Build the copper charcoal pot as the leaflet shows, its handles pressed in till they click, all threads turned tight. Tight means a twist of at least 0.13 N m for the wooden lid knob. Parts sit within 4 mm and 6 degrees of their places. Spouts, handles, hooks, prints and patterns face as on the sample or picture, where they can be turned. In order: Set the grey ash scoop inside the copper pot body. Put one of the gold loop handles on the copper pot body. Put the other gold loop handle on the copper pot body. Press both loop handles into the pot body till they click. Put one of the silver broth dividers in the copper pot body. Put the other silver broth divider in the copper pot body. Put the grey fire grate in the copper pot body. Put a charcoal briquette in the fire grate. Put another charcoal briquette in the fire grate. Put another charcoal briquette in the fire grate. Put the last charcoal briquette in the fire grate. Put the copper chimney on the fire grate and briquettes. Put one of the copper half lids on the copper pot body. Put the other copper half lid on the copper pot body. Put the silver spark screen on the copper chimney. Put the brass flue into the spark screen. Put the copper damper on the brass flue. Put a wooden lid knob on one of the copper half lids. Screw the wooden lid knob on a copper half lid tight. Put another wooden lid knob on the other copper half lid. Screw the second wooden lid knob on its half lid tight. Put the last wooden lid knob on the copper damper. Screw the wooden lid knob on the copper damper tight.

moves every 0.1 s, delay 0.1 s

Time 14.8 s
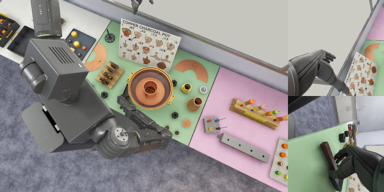C574 R460804326520582554406501533028t512519605i520559605m505560605r492534556l482533550e517723255 L495667402500600500422500437081t513510603i518411604m503410605r489410602l476412586e401626399

Rt500504500i500498500m500497500
Rt500506500i500496500m500495500
Rt500506500i500496500m500495500
Rt500505500i500496500m500495500
Rt500505500i500496500m500495500
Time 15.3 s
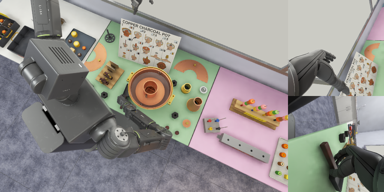C574 R460804326520582554406501533020t512524605i520556605m505555605r492534556l482533550e517723255 L495667402500600500422500437081t513510603i518411604m503410605r489410602l476412586e401626399

Rt500505500i500496500m500495500
Rt500500499i500495500
Ri500495500m500500499
Rt501508498i500498499m500496498r500500499
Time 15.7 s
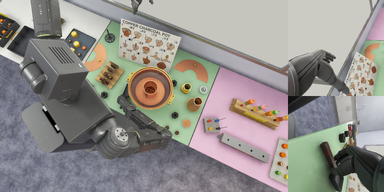C574 R460804326520582554406501533014t512525605i520552606m505552606r492534556l482533550e517723255 L495667402500600500422500437081t513510603i518411604m503410605r489410602l476412586e401626399

Rt502520494i499496498m500493497r500500498l501500499
Rt503528489i498492496m499489495r500500497l501500498
Rt503527489i498489496m499487494
R500498499t503525489i498488495r500500497l501500498
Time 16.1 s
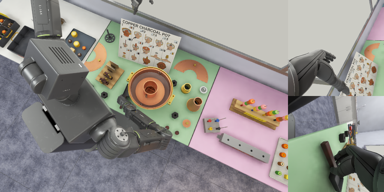C574 R460804326520582554406501533011t513529604i520552605m505552605r492534554l482533548e517723255 L495667402500600500422500437081t513510603i518411604m503410605r489410602l476412586e401626399

R500489499l501500498
R499478499r500500498
R496466498r500500498l500500498
R491458495500501500500
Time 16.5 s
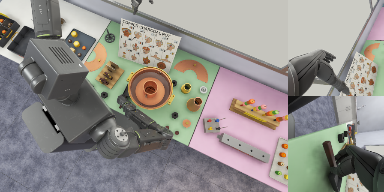C574 R460800326520582554406501534010t513529604i520552605m505551605r492533551l483533546e520720256 L495667402500600500422500437081t513510603i518411604m503410605r489410602l476412586e401626399

R477457487501503500500t502524490m499486493r500500498l500500498
R462461476501504500500
R456468462502504499500e487514476
R460475450502505499500r500501498l500501499e484515464
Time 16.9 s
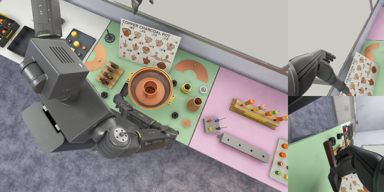C574 R454788323521582554407500536010t513529604i519552605m504551605r492533550l482533544e522718255 L495667402500600500422500437081t513510603i518411604m503410605r489410602l476412586e401626399

R473484439502505499500e486510449
R487492432502505499500e490501438
R506501433502505499500
R523509438502505499500
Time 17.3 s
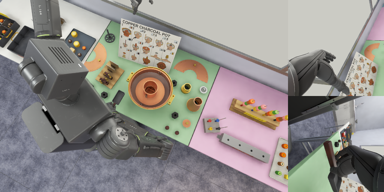C574 R444782302525580554409501542010t513528605i519552605m503551605r492534548l482534543e517721235 L494667402500600500422500437081t513510603i518411604m503410605r489410602l476412586e401626399

R540516451502505499500t501525489i499488496r500501499l500501500
R553521465502504499500
R560524480501504499500e509471468
R561525490501504499500e507478479
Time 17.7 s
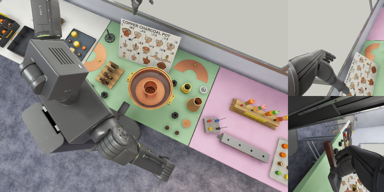C574 R455786288529579555411500546010t513528604i520552605m503551605r492535547l482535543e518714220 L495667402500600500422500437081t513510603i518411604m503410605r489410602l476412586e401626399

R554523499501504499500r499501500e505487489
R545520505501504499500
R531515509
R520510512
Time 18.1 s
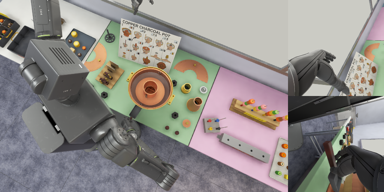C574 R475794287532578554413500550010t512528604i520552605m503551605r491536547l482535543e520708214 L495667402500600500422500437081t513510603i518411604m503410605r489410602l476412586e401626399

R510505509
hold
hold
hold
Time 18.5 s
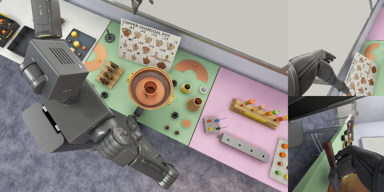C574 R479796290532578554414500551010t512528604i520552605m503551605r491536547l482535543e521709216 L495667402500600500422500437081t513510603i518411604m503410605r489410602l476412586e401626399

Rt500524490m501486493l500500499
hold
R500501501500499499500
R502505504500498499500
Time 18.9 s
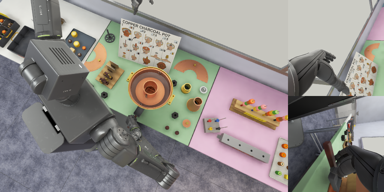C574 R479796290532578554414501551010t512528605i520551605m505551605r491536547l481535543e521709216 L495667402500600500422500437081t513510603i518411604m503410605r489410602l476412586e401626399

R504508507500497499500
R506511509500497500500
R506510509500497500500
R506509509500497500500
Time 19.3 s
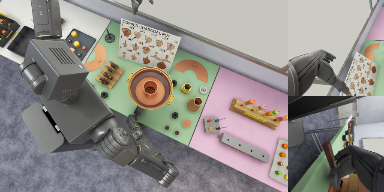C574 R480799292531578555413501548010t511528605i520551605m505551605r491536547l481535542e521710217 L495667402500600500422500437081t513510603i518411604m503410605r489410602l476412586e401626399

R505506508
hold
Rt502525489
hold
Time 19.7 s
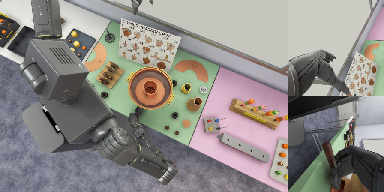C574 R482801295530578555411501546010t511528605i520551605m505551605r491536547l481535542e520712219 L495667402500600500422500437081t513510603i518411604m503410605r489410602l476412586e401626399

hold
R497499497502503500500
R496499496503506501500
R497499497503507502500
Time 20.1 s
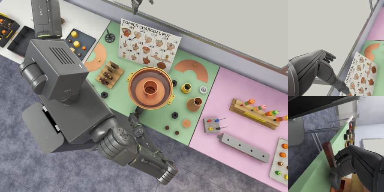C574 R482801295531577556412501547010t511528605i520551605m505551605r491536547l481535542e520712219 L495667402500600500422500437081t513510603i518411604m503410605r489410602l476412586e401626399

R499500500
R500500502
R500500502501501500500
hold
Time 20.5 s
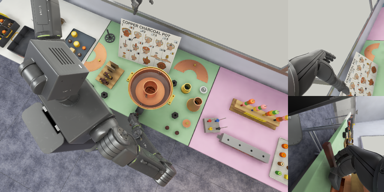C574 R482801295532577556415498552010t511528605i520551605m505551605r491536547l481535542e518713218 L495667402500600500422500437081t513510603i518411604m503410605r489410602l476412586e401626399

hold
hold
R501500503
R504500507499499499500t503525489m500485492
R506500511
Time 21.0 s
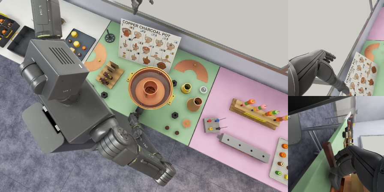C574 R482802295532576556415498552010t511528605i520551605m505551605r491536547l481535542e518714218 L495667402500600500422500437081t513510603i518411604m503410605r489410602l476412586e401626399

R508500513
R509500514i497490496m497487493
R509500515
R508500515501500499500
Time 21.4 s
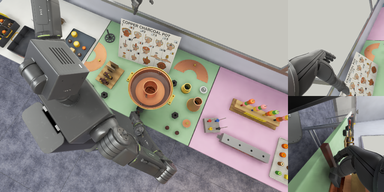C574 R485802300533577555414499552010t512528605i520550605m508551605r491536547l481535542e519714221 L495667402500600500422500437081t513510603i518411604m503410605r489410602l476412586e401626399

R509501516503501498500e501504510
R509504516506501496500
R507507513508500495500t503526489i499491497
R504506510508500496500
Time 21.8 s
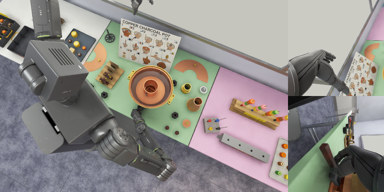C574 R487803303534574558414499552010t512527605i519549604m508550604r491536547l481535542e518716223 L495667401500600500422500437081t513510603i518411604m503410605r489410602l476412586e401626399

hold
hold
hold
hold
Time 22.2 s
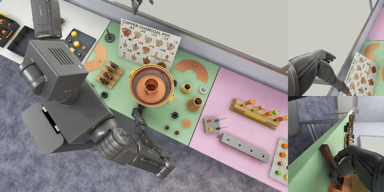C574 R488804305536570562414499551010t512527605i519549604m508551604r491536547l481535542e518717224 L495667402500600500422500437081t513510603i518411604m503410605r489410602l476412586e401626399

hold
Rt505527489i499492497m497486493
hold
hold
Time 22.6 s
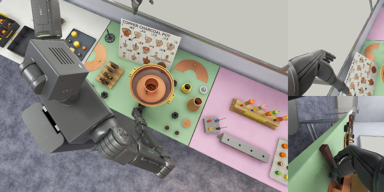C574 R488804306536570562414499551011t512527605i519549604m508551604r491536547l481535542e518717225 L495667402500600500422500437081t513510603i518411604m503410605r489410602l476412586e401626399

R498497506499506501500
R496494512497512503500
R494492517496518504500
R495493520496520504500
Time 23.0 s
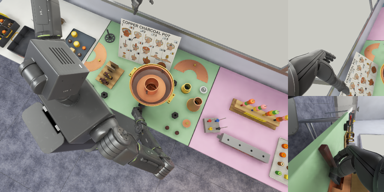C574 R488803307538571559417498556011t512527605i519549604m508550604r491536547l481535542e516718223 L495667402500600500422500437081t513510603i518411604m503410605r489410602l476412586e401626399

R498499519501516501500
R502504516505510497500i499494498e480515502
R503506511506504496500e480513498
hold
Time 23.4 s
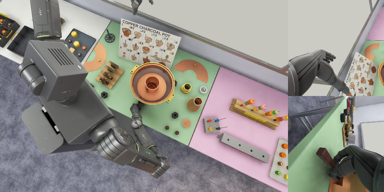C574 R487803312547572551429497570011t512526605i519548604m508551604r491536547l481535542e510723224 L495667402500600500422500437081t513510603i518411604m503410605r489410602l476412586e401626399

R502501503502501498500
hold
hold
Rt506528488i499495498m496484492
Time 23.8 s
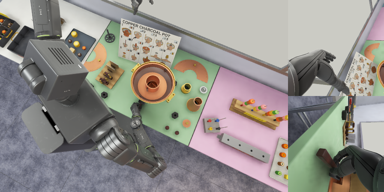C574 R487803313549569553429497570011t512526605i519549604m508551604r491536547l481535542e509724224 L495667402500600500422500437081t513510603i518411604m503410605r489410602l476412586e401626399

hold
hold
Rm503485493
R500500499
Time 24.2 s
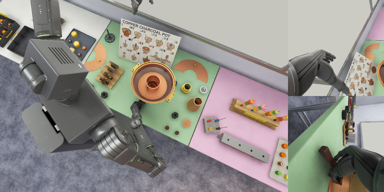C574 R487803313549569553429497570012t512526605i519549604m500551605r491536547l481535542e509724224 L495667402500600500422500437081t513510603i518411604m503410605r489410602l476412586e401626399

hold
R498499502500505501500t502526488i499492497m499484492
R496497508498511502500
R493495514497518503500
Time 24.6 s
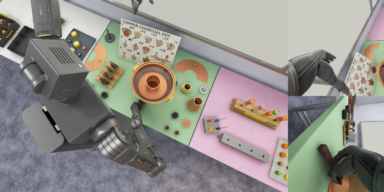C574 R487803313550569553429497571011t514527605i519550604m508552605r491536547l481535542e509724224 L495667402500600500422500437081t513510603i518411604m503410605r489410602l476412586e401626399

R492494518496522503500
R494497518499520500500
R499503515504514496500i499494498m495483491
R501506509506508494500
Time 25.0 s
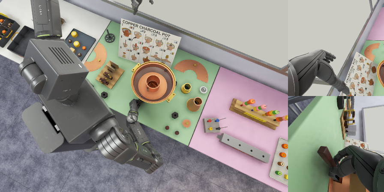C574 R486802319557572539446497584011t513527605i520550604m509552605r491536547l481535542e505728228 L495667402500600500422500437081t513510603i518411604m503410605r489410602l476412586e401626399

hold
Rt506527489
hold
hold
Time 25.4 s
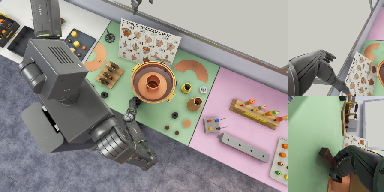C574 R486803321563567539451496587011t511527605i520550604m505553605r491536547l481535542e500731230 L494667402500600500422500437081t513510603i518411604m503410605r489410602l476412586e401626399

R500500499500500500500t505519493i500496499m499487494
Rt501506499i500499500m500496499
R499500498t500499500i500501500m500501500
R498499497t500499500i500501500m500502500
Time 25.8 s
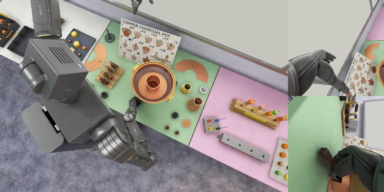C574 R486804321563567539451496587012t511527605i520550604m505553605r491536547l481535542e500731230 L495667402500600500422500437081t513510603i518411604m503410605r489410602l476412586e401626399

R493500492t500499499i500502500m500502500
R487500486t500498499i500503500m500502500
R480501480t500493499i500507500m500506500r500500501l500500501e494500490
R477502476t501494500l501499504
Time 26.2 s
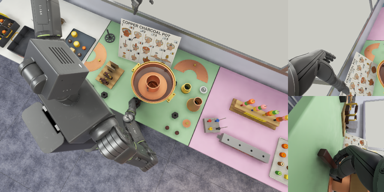C574 R485804319563567539451496587017t511524605i520552605m505555605r491536547l481535542e499731229 L495667402500600500422500437081t513510603i518411604m503410605r489410602l476412586e401626399

R477502476i500504501m500503500r500498505l500499503
R480502478t501499500i500502501r500499503l501499505
R487501485t501500500m500499500r501498504
Rr500499503l501499503
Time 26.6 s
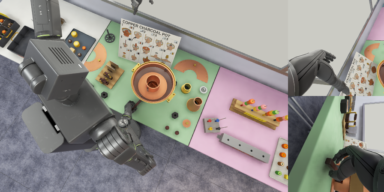C574 R477804311563567539451496587028t512519604i520559605m505560605r491534551l482533547e496731224 L495667402500600500422500437081t513510603i518411604m503410605r489410602l476412586e401626399

Rl500499502
R499500499r500500502l500500501
Rl500500501
hold
Rt500505500i500494500m500495500r500500501
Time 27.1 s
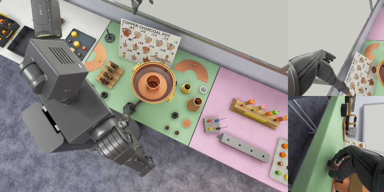C574 R476805310563567539451496587028t512519604i520559606m505559605r492533555l482533550e496731224 L495667402500600500422500437081t513510603i518411604m503410605r489410602l476412586e401626399

R499502500
R499503500t500505500i500494500m500495500
Rt500504500i500494500m500495500
R502498501499500501500t500504500i500494500m500495500
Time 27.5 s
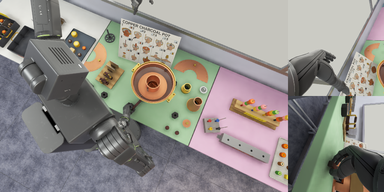C574 R476805310563567539451495587017t512524604i520553606m505554605r492533555l482533550e495731224 L495667402500600500422500437081t513510603i518411604m503410605r489410602l476412586e401626399

R507493503496499504500t500499500i500494500m500499500
R512490507494498505500i500493499
R514489511495498505500t501506499i499498499m500497499
R516492514496498504500t501513497i499497498m500495498r500501499l500500499
